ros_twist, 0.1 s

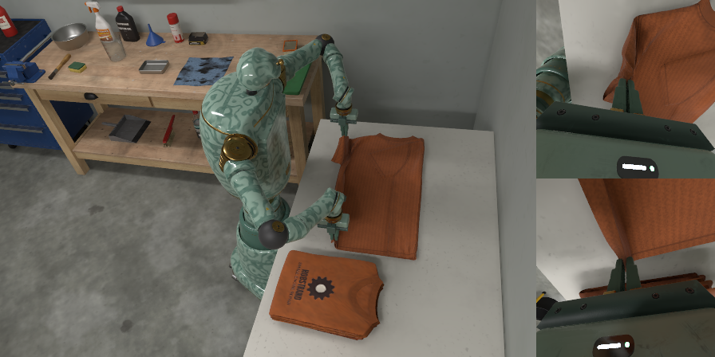R 383 -238 58, 0 1 -100, 100 0 0, 5. L 339 264 138, 0 0 -100, 100 -2 0, 2. Base. Camera 627 -1266 1486, -29 64 -71, 95 27 -14

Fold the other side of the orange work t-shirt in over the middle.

right_twist: {linear: {x: 0.027, y: 0.003, z: 0.025}, angular: {x: 0.00, y: 0.00, z: 0.00}}
right_gripper: {position: 0.007}
left_twist: {linear: {x: 0.092, y: 0.001, z: 0.073}, angular: {x: 0.00, y: 0.00, z: 0.00}}
left_gripper: {position: 0.000}
cmd_vel: {linear: {x: 0.000, y: 0.000}, angular: {z: 0.00}}
